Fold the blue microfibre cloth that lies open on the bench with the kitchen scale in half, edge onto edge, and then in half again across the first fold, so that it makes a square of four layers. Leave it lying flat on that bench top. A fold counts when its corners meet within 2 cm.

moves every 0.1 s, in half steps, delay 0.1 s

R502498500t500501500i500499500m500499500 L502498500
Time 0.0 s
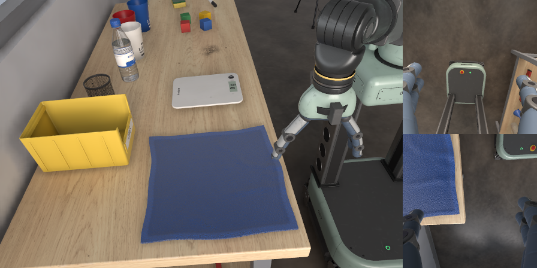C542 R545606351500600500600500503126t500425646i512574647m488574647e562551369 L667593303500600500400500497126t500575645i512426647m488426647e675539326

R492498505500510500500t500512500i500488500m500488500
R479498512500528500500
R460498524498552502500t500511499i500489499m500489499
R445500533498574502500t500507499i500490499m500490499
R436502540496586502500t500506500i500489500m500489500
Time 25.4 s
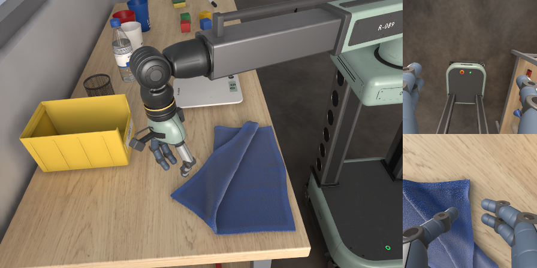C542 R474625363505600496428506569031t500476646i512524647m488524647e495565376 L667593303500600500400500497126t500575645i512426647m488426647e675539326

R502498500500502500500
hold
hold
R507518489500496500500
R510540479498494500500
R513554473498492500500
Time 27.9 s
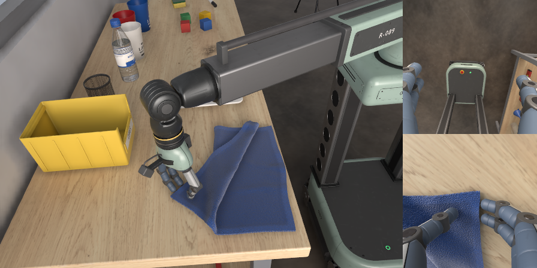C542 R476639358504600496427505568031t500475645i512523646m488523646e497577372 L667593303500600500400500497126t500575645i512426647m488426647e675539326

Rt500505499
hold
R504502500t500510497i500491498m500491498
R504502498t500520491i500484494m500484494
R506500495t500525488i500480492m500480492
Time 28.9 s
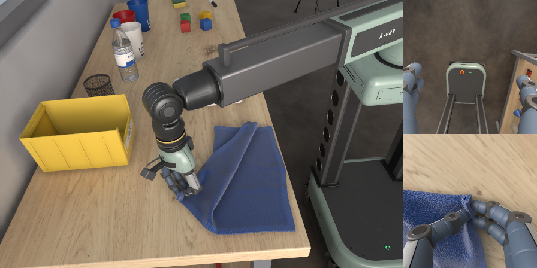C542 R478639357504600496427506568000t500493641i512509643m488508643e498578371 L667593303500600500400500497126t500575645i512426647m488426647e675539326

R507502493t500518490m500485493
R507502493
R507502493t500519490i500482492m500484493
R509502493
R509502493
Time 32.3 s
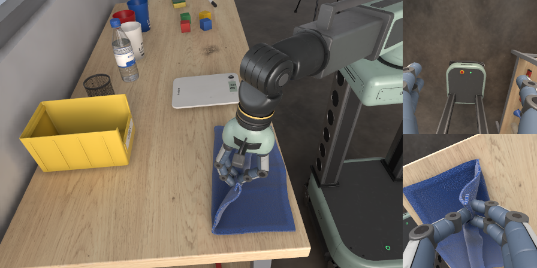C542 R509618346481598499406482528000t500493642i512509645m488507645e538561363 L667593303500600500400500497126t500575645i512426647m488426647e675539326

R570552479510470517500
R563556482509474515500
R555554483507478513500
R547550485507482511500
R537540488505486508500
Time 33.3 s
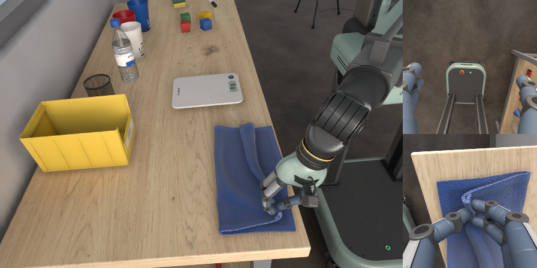C542 R526635341466594500406466501000t500494642i512509645m488507645e563577360 L667593303500600500400500497126t500575645i512426647m488426647e675539326

R500498500
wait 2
R502498500t500514492i500486493m500488494
Rt500499499i500500498m500502499
R502498500500500498500t500486503i500510501m500513502
R502498500499500494500t500484504i500513501m500515502
R502500500501500486500t500483504i500513502m500515502
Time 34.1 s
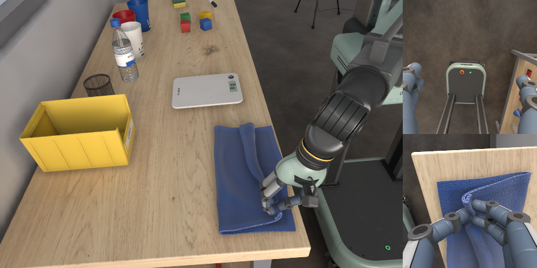C542 R526635341467594500406467501002t500491642i512511645m488510645e563577360 L667593303500600500400500497126t500575645i512426647m488426647e675539326

R504502500500500478500t500493502i500507501m500507501
R510504499499500470500t500498500i500502500m500502500
R518502500499500468500m500499500
R526500500499500470500i500499500
R532496501500500474500t500501500
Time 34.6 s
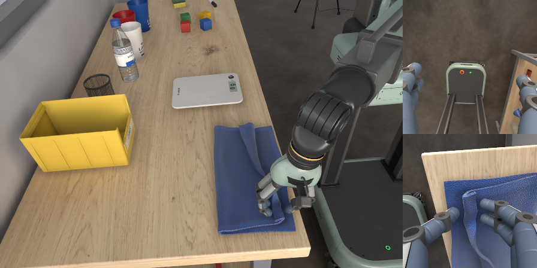C542 R528636341482598500402482501028t500477646i512522646m488522647e556576359 L667593303500600500400500497126t500575645i512426647m488426647e675539326

R536496501500500480500
R538496498501500486500
R536494499
R534488499
R526476500
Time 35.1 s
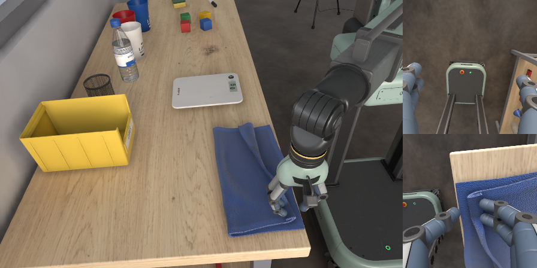C542 R536636341496600500400496501026t500478646i512521647m488522647e555575359 L667593303500600500400500497126t500575645i512426647m488426647e675539326

R516462500
R504446500
R494436501
R492448501
hold
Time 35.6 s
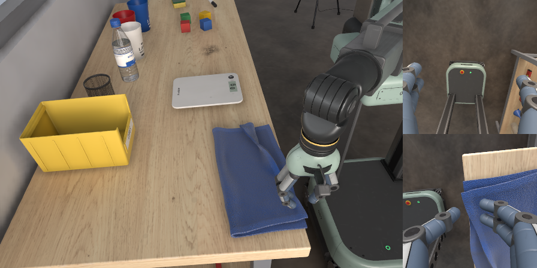C542 R539627341496600500400496501026t500478646i512521647m488522647e558568359 L667593303500600500400500497126t500575645i512426647m488426647e675539326

hold
hold
hold
hold
R493498509500484500500t500495500i500505500m500504500
R486496519502466500500t500485500i500514500m500514500
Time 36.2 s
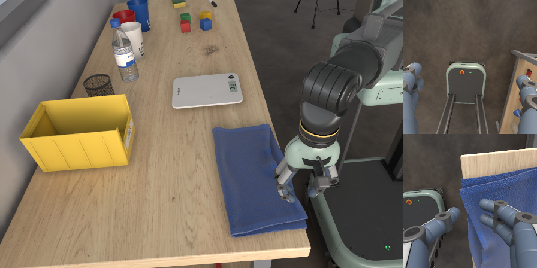C542 R538624341497600500400497501026t500478646i512521647m488522647e557566359 L667593303500600500400500497126t500575645i512426647m488426647e675539326

R475494535502444500500i500514500
R468494545502428498500
R463494552502420498500
R461496554504416498500
R461496554504414500500
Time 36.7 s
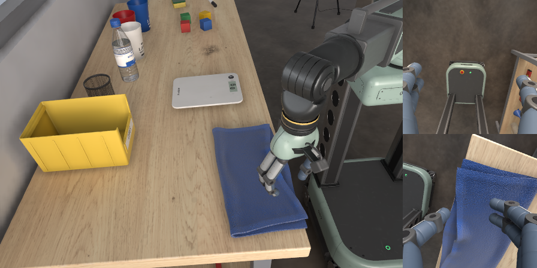C542 R531623349498600500410498456055t500463646i512535647m488535647e552565365 L667593303500600500400500497126t500575645i512426647m488426647e675539326

R463498554504414498500
R463498554502414498500
R463500554502414498500
R463504554502414498500
R463510552502414498500
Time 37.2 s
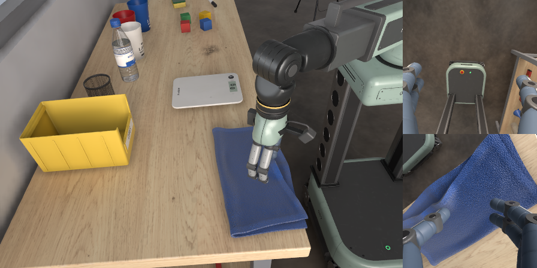C542 R523623361499600501454500411055t500463646i512536647m488535647e545565374 L667593303500600500400500497126t500575645i512426647m488426647e675539326

R465524550502418498500
R466538545502426498500
R479548532502448500500
R489548515
R498540504
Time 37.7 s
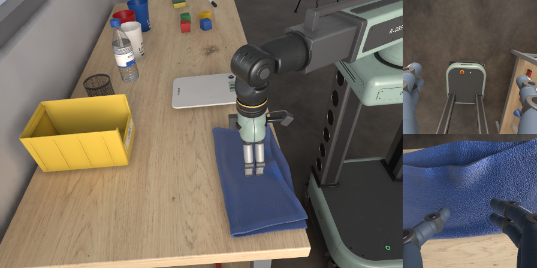C542 R516629370500600501503501400055t500463646i512536647m488535647e538570382 L667593303500600500400500497126t500575645i512426647m488426647e675539326

R500530500
R502520500
R502514500
hold
R502502500
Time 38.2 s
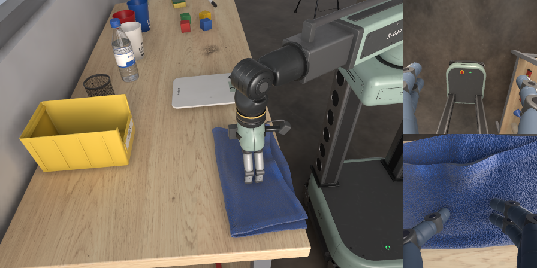C542 R516636370500600502507502400055t500463646i512536647m488535647e538576382 L667593303500600500400500497126t500575645i512426647m488426647e675539326

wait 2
R502498500498500500500
R500498500496500498500
R492498501
R484498500m500501500
R474498498
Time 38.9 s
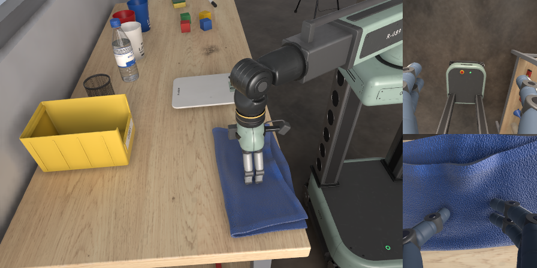C542 R516637370500600500507500400055t500463646i512536647m488535647e537576383 L667593303500600500400500497126t500575645i512426647m488426647e675539326

R466498499
R462498500
R462498500
R466498499
R472498499
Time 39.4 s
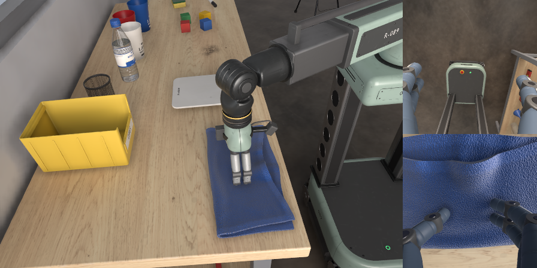C542 R508637370501600500507500400055t500463646i512536647m488536647e530576382 L667593303500600500400500497126t500575645i512426647m488426647e675539326

R484492500
R494482499
R503468494
R509458485t500506500i500494500m500494500
R519450466502498502500t500512500i500488500m500488500
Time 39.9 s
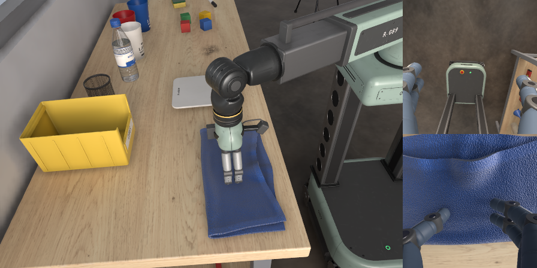C542 R505635370500600500507500400055t500463646i512536647m488536647e527574382 L667593303500600500400500497126t500575645i512426647m488426647e675539326

R529450447502496502500m500488500
R540456432504494502500t500512497i500491498m500491498
R545466423504494500500t500503500i500496500m500496500
R547474419504494500500t500509497i500493498m500493498
R546482417504494500500t500498501i500501501m500501501
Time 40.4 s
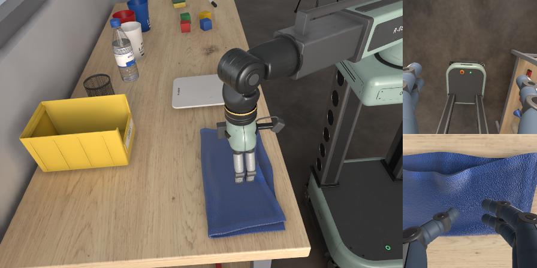C542 R511625359500600502509502400029t500477644i512523646m488524646e532566372 L667593303500600500400500497126t500575645i512426647m488426647e675539326

R548488415504492500500t500498501i500501501m500501501
R546492417504492500500
R541498428
R533500443502496500500
R521502466
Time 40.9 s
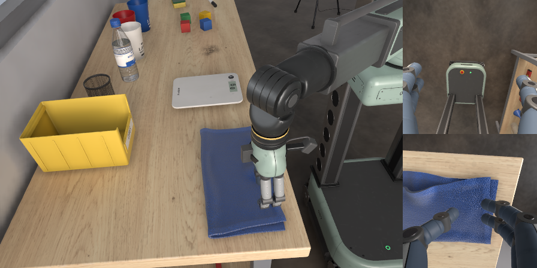C542 R520623341499600505514505401031t500476645i512524647m488524647e539565355 L667593303500600500400500497126t500575645i512426647m488426647e675539326

hold
hold
hold
R502520504500502502500
R503540508500504502500
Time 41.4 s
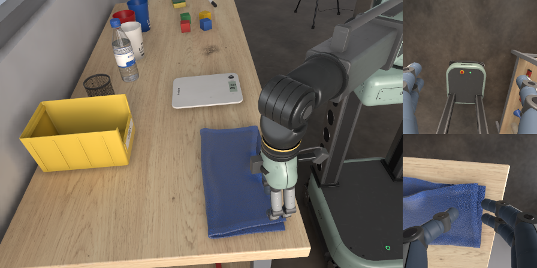C542 R523624337500600506515506401031t500476645i512524647m488524647e541565351 L667593303500600500400500497126t500575645i512426647m488426647e675539326

R503556508500506500500
R503554508500506500500
R502546504500506500500
R502534502
R502524500
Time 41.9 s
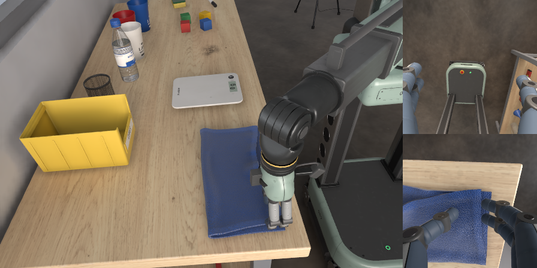C542 R523635338499600506511506401031t500475645i512524647m488524647e542573352 L667593303500600500400500497126t500575645i512426647m488426647e675539326

R502516500
hold
hold
R500500502500502500500
hold
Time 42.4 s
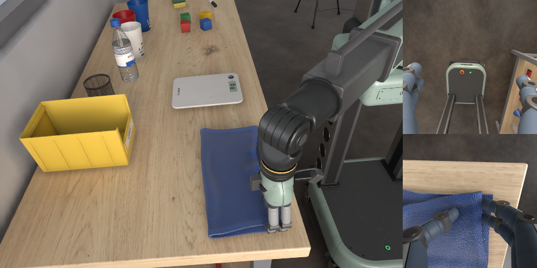C542 R523638338499600506511506401031t500475645i512524647m488524647e542576352 L667593303500600500400500497126t500575645i512426647m488426647e675539326

hold
hold
Rt500505500i500494500m500494500
R500500504
R501500506t500505500
R501498508t500505500i500494500m500494500
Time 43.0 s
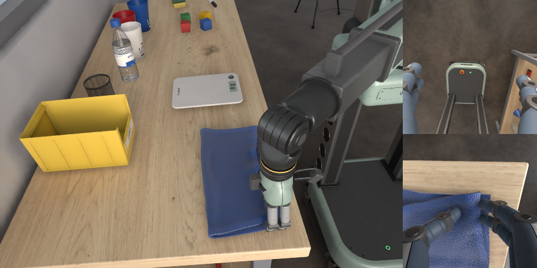C542 R523638339499600506510506401023t500479646i512519647m488520647e542577353 L667593303500600500400500497126t500575645i512426647m488426647e675539326

R501498508t500505500i500494500m500494500
R501498508t500505500m500494500
R501500508t500505500i500494500m500494500
R501500510t500505500i500494500m500494500
R501500510t500505500i500494500m500494500
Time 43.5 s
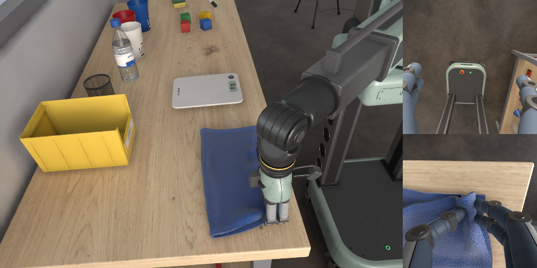C542 R523638340499600506510506401010t500485646i512513647m488513647e542577354 L667593303500600500400500497126t500575645i512426647m488426647e675539326

R501500510t500506499i500494499m500493499
R499500508t500506499i500493499m500493499
R499500508t500504499i500493499m500492499
R499500508t500501499i500493499m500492499
R501500508t500509497i500493497m500492497
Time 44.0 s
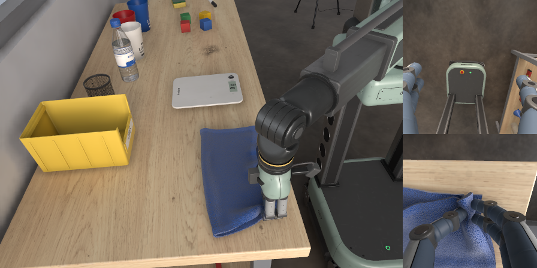C542 R523638342499600506510506401004t500487647i512509648m488509648e542577356 L668593303500600500400500497126t500575645i512426647m488426647e675539326

Rt500521490i500484492m500484492
Rt500531482i500477487m500477486
Rt500532480i500475486m500475485
Rt500531481m500476486
hold
Ri500476487
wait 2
R500490500
R500478498504500502500
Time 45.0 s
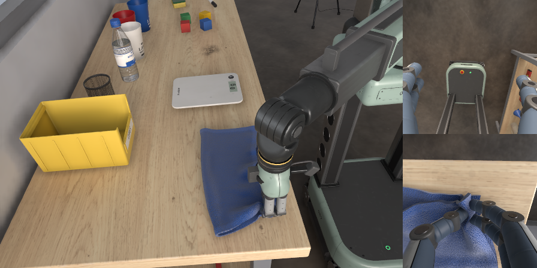C542 R523638343499600506510506401000t500489646i512507647m488506647e542577357 L667593303500600500400500497126t500575645i512426647m488426647e675539326

R498458496508500501500
R495444494510502501500
R495442492512502501500
R495452492514504501500
R497468492
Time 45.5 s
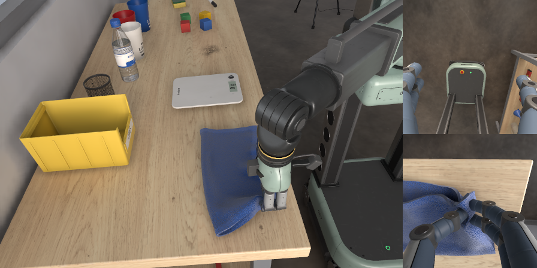C542 R522630342499599511509511401000t500489646i512506647m488506647e541570353 L667593303500600500400500497126t500575645i512426647m488426647e675539326

R500484496
Ri500477487
hold
hold
R508508499
R512520497498500500500
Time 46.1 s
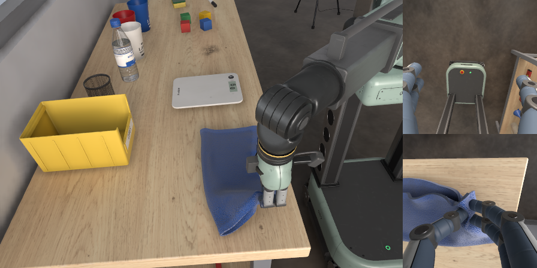C542 R521626342499599515508516402000t500489646i512506647m488506647e540567350 L667593303500600500400500497126t500575645i512426647m488426647e675539326

R518536496496500500500
R518546494494500499500
R516546496
R510538497t500530482m500477487
R506522497t500521488i500486492m500486492
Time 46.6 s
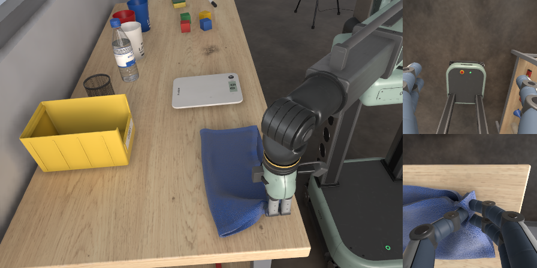C542 R524634341499599513508513401000t500489646i512506647m488506647e542573351 L667593303500600500400500497126t500575645i512426647m488426647e675539326

Rt500502497i500503498m500504498
R502496498498500500500t500488500i500516500m500516500
R502492498t500485500i500517500m500518500
R502486496496500500500t500484501i500517500m500517500
R501480494494500501500t500493500i500508500m500508500
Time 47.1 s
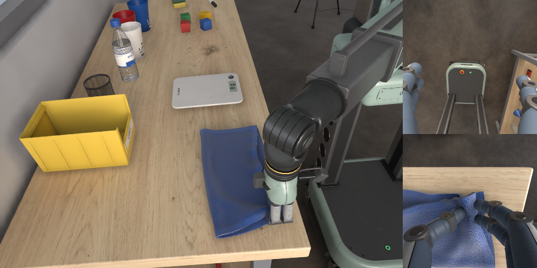C542 R525636340500599512508512401018t500481645i512517646m488517646e543576351 L667593303500600500400500497126t500575645i512426647m488426647e675539326

R501472492492500501500t500499500i500502500m500502500
R501466490490500501500
R501464488490500499500
R501466490492500499500m500499500
R501476494
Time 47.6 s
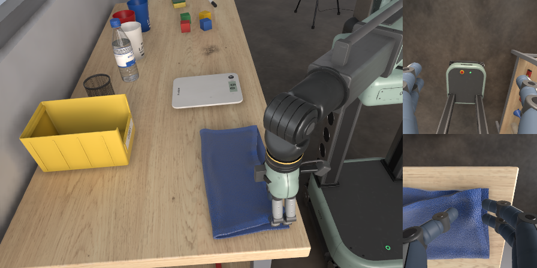C542 R525631338499600506508506401032t500475645i512524646m488524646e543571352 L667593303500600500400500497126t500575645i512426647m488426647e675539326

R502488496498500500500
hold
hold
R502498500
hold
R501498508498508500500t500502500i500499500m500499500
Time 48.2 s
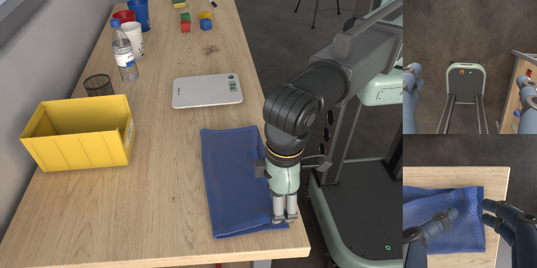C542 R525628337500600504508504400031t500475645i512524646m488524646e543569352 L667593303500600500400500497126t500575645i512426647m488426647e675539326

R496496520498526502500t500506498i500496499m500496499
R490494539496548502500t500502500i500499500m500498500
R485492556496570502500t500506498i500495499m500495499
R482492566494586501500t500498501i500501501m500501501
R481490572494594501500
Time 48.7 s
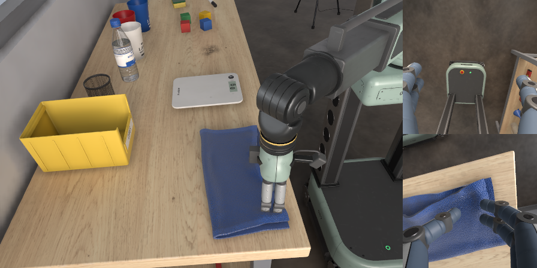C542 R523628344500600502478502402023t500480644i512521646m488520646e542568358 L667593303500600500400500497126t500575645i512426647m488426647e675539326

R481490574494596501500i500502501
R481490574496596500500
R481490572496594498500
R481490572496594498500
R481490572496596496500
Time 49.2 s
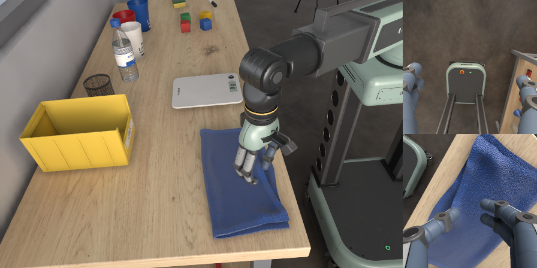C542 R518626360500600498420499440028t500477645i512522647m488522647e540567374 L667593303500600500400500497126t500575645i512426647m488426647e675539326

R481490572496596496500
R481490572494596497500
R481490572493594495500
R481490572495594494500
R481490572495594492500
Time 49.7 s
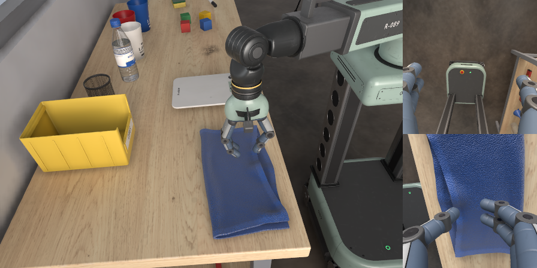C542 R514624375500600493400501508028t500477645i512522647m488522647e537566389 L667593303500600500400500497126t500575645i512426647m488426647e675539326

R481492572495596492500
R481494572495596492500
R481494572495596490500
R481496572495594490500
R481498572495594488500
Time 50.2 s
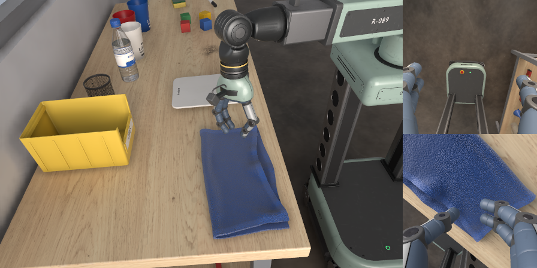C542 R509623391500599489430508571028t500477645i512522647m488522647e533565404 L667593303500600500400500497126t500575645i512426647m488426647e675539326

R481502572497594488500
R482504566497586488500
R485508556497574490500
R490506539497552494500
R496504522
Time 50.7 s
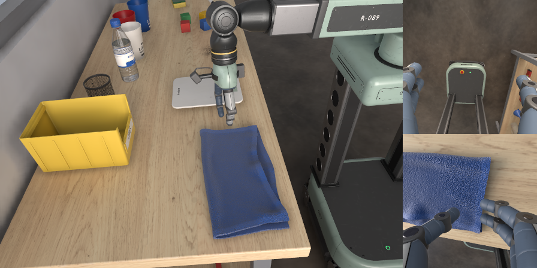C542 R505624405501599486487514598028t500477645i512522647m488522647e530566417 L667593303500600500400500497126t500575645i512426647m488426647e675539326

hold
R502498502500502500500
hold
hold
R504518496
R505540491502498500500
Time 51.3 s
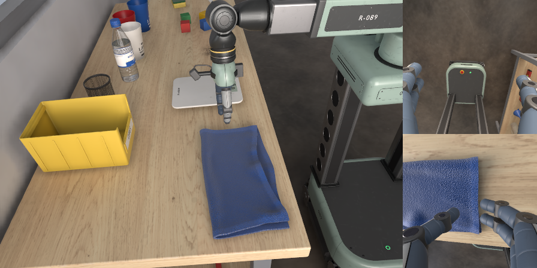C542 R505625407500599485495515599028t500477645i512522647m488522647e529567420 L667593303500600500400500497126t500575645i512426647m488426647e675539326

R507556489
R507556491
R505546493
R504534498500498500500
R502522498
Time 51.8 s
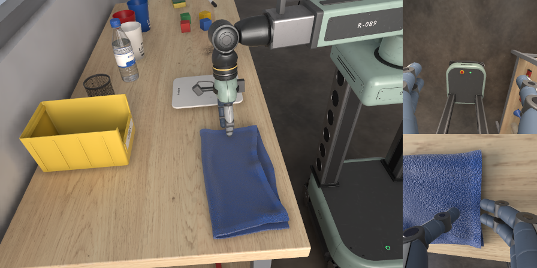C542 R506636405501599486494514599028t500477645i512522647m488522647e530575418 L667593303500600500400500497126t500575645i512426647m488426647e675539326

R502514500
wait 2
Rt500499500m500501500
hold
Ri500501500
hold
R502502498t500504500i500496500m500496500
R502502496
R501502494t500504500
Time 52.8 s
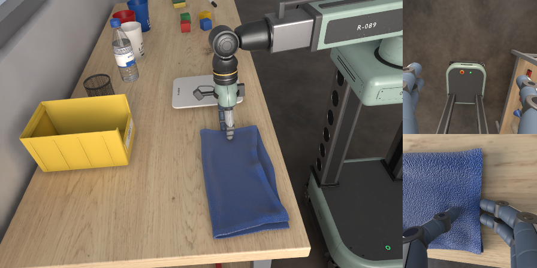C542 R506638405501599486493514599028t500477645i512522646m488522646e530577418 L667593303500600500400500497126t500575645i512426647m488426647e675539326

R501500492t500505500i500496500m500496500
R501500492i500496500m500496500
R501500490t500505500i500496500m500496500
R501500490t500505500i500496500m500496500
R501500490t500504500i500496500m500496500
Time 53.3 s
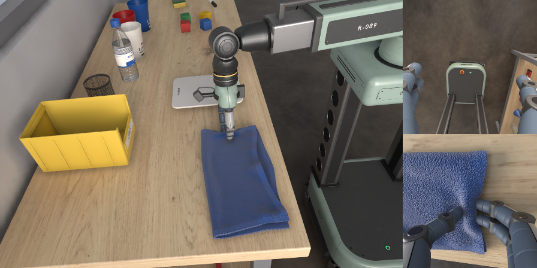C542 R506638404501599486493514599015t500483645i512516646m488516646e530578417 L667593303500600500400500497126t500575645i512426647m488426647e675539326

R501500492t500504500i500496500m500496500
R501500492t500504500i500495500m500495500
R501502492t500504500i500495500m500495500
R501502490t500504500i500494500m500494500
R501500490t500501500i500494499m500494499
